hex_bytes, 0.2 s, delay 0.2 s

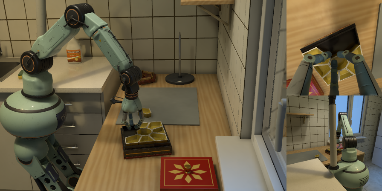R -79 766 1489, -3 99 11, 73 -5 68, 18, tips 0 -17 146, 15 8 146, -15 9 147. Base. Camera 876, -1 38 92, 100 4 0

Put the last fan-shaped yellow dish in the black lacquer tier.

AA1A698428717B574EE02800800800800800800800800800800800800
